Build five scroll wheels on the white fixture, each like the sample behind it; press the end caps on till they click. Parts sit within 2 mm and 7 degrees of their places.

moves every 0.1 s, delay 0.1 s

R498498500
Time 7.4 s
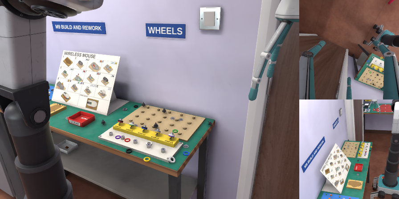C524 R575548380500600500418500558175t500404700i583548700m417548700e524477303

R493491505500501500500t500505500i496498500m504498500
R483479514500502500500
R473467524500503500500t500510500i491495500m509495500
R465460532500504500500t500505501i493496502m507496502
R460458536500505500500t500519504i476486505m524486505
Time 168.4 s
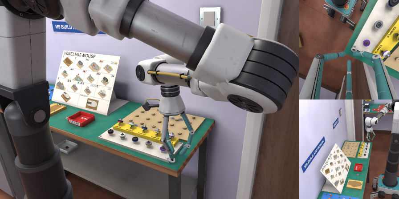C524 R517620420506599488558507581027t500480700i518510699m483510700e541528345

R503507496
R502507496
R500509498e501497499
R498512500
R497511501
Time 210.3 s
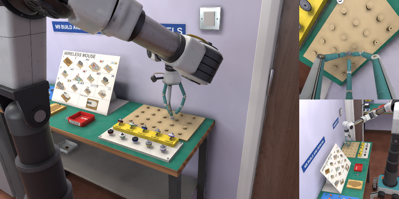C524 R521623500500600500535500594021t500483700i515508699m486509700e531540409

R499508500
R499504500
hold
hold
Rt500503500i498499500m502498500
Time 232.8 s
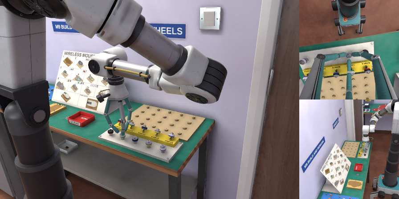C524 R467620460500600500466500594020t500483699i514508699m486508699e531547395

hold
hold
Rt500505500i496498500m504497500
hold
Ri496498500m504498500
Rt500505500i496497500m505498500
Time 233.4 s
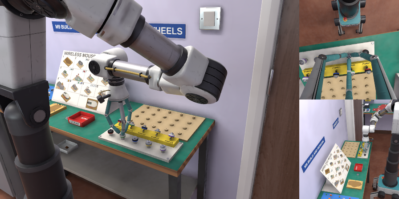C524 R467621460500600500466500594012t500488699i511507699m489506700e531547395

Ri496497500m504498500
Rt500505500i496497500m504497500
Rt500499500i500499500m500499500
Rt500504499i495497498m505497498
Rt500508497i490495496m510494496
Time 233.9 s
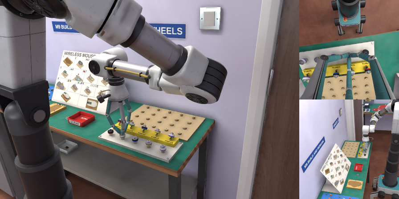C524 R467621460500600500466500594004t500491700i508504700m493504700e531547395

hold
Rt500507497i491495496m510494496
Rt500508497i489494495m512494495
Rt500509497i488493495m513493495
Ri487493494m514492494
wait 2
R499501499t500513495i482490492m518490492
R499502499t500514494i481489491m520489491
R499504499t500515494i480488491m521488490
R499507500t500516493i478488489m522487489
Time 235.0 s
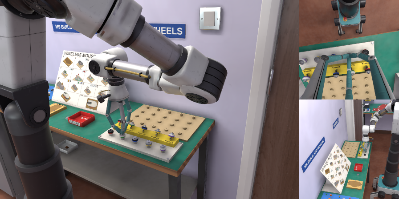C524 R468621460500600500466500594000t500494699i506503699m495503699e531547395

R499509500t500517492i477487488m524487488
R499512499t500519492i476486488m525486487
R499513499t500520492i475486487m526486487
R499514499t500521491i473486486m527485486
Rt500522491i472485486m528485485
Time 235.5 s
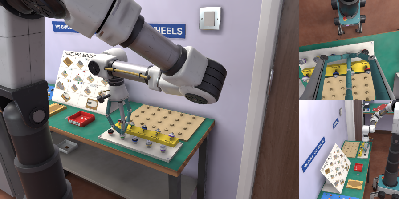C524 R467621460501600501466499594000t500494698i506502698m495502698e531547395

Rt500524490i471484485m530484484
Rt500525490i470484484m531484484
Rt500526489i469483483m532483483
Rt500527488i467482482m533482481
Rt500528488i466482481m534481481
R500512498t500529487i465481480m536481479
R500508498t500530487i464480479m537480479
R500504498t500531486i463480478m538479478
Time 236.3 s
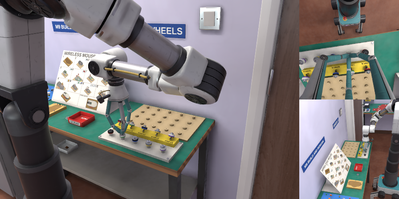C524 R467621460501600501466499594000t500493698i506502698m494502698e531547395

R499501498t500531485i462479477m539479476
R499498499t500532485i461478476m540478475
R499496499
R499494499
R499494499
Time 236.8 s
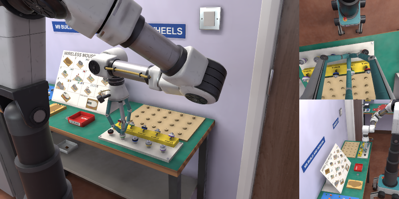C524 R467621460500600500466500594000t500494698i505503698m494502699e531547395

R499495499
hold
hold
hold
R499501499
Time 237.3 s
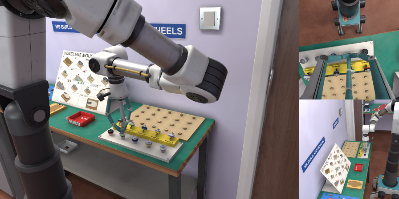C524 R468619460500600500466500594000t500494698i505503698m494502699e531547395

R499502499
R499504499
R499504499t500531485m540478475
Rt500522490i472484484m530484483
Rt500504497i492495495m509496495
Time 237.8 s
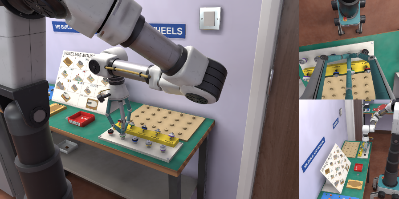C524 R468620460500600500466500594000t500494698i505503698m494502699e531547394

Rt500491502i507504501m493505501
Rt500488503i509506502m490506502
Rm491505502
hold
hold
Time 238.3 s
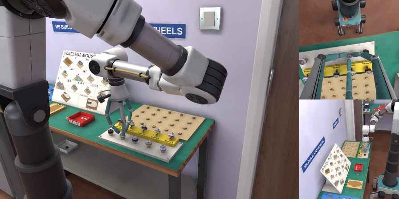C524 R468621459500600500466500594019t500484700i513508700m486508700e531547394

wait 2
R495489502i501500500m500501500
R488481507
R474478517501500501500
R461482525
R451488532
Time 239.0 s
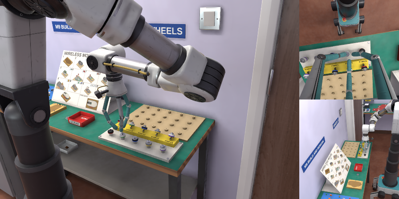C524 R464616462500600500466500594020t500484700i514508700m486509700e529547399

R447491536501500501500e465507548
R445494537e462505547
R444495537501500502500
R444497536
R444498536
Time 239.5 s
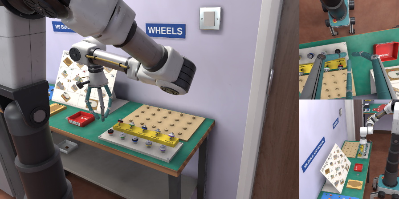C524 R443612478498600501466498594020t500484700i515508700m486509700e514550420

R445499536501500501500
R445500537502500501500
R445501537502500502500
R445502537
R445504536
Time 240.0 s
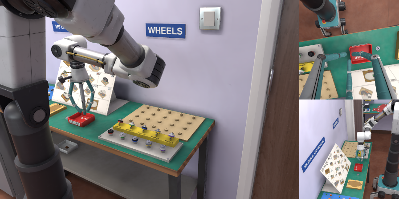C524 R420612495497600502467497594020t500484700i515508700m486509700e493551436

R445506536502500501500e448489526
R448508534
R454511530502500502500
R467514521
R480516512
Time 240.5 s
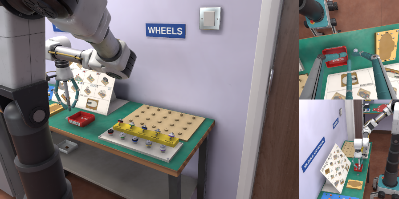C524 R398616511495600503467496594020t500484700i515508700m486509700e470546448

R492514505
R497510502
R500506500
hold
hold
